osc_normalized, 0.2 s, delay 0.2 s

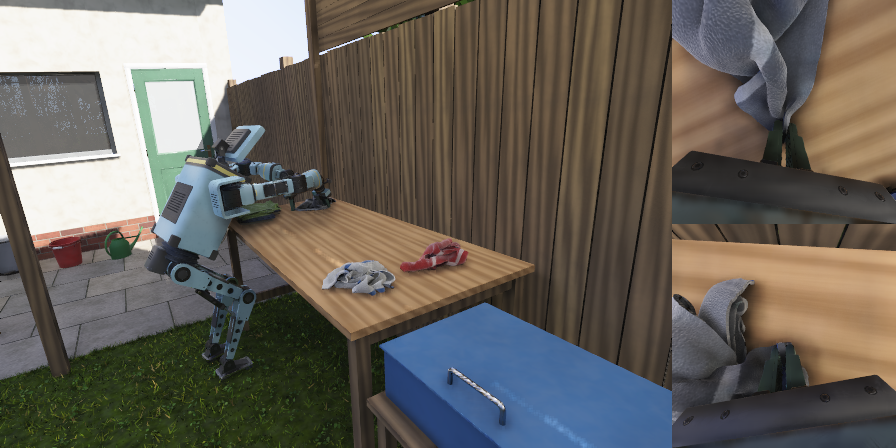R 749 -107 220, 45 9 -89, 19 -98 0, 7. L 571 12 217, 5 -7 -100, -75 -66 1, 7. Base. Camera -657 -1980 776, 59 76 -28, 77 -63 -6

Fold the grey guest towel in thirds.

[0.002, 0.001, -0.006, 0.000, 0.000, 0.000, 0.86, 0.001, 0.007, 0.001, 0.000, 0.000, 0.000, 0.86, 0.000, 0.000, 0.000]
